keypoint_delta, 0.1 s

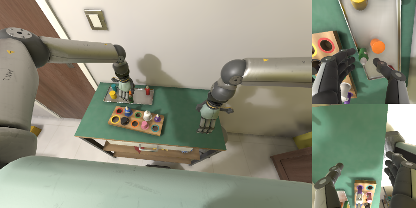R 236 551 268, 0 100 -2, -9 -2 -100, 105, tips 0 -62 145, 23 60 147, 0 60 147, -23 60 147. L -174 616 482, 1 100 0, 43 -1 90, 43, tips 0 32 145, 23 -29 147, 0 -30 147, -23 -30 146. Base. Head 5 56. Camera 1492, 0 83 56, 100 0 0

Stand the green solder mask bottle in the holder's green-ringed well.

R500500500501500504500500495t500500500i500500500m500500500r500500500 L499514500498500496502500504t500500500i500500500m500499500r500500500 B500500500
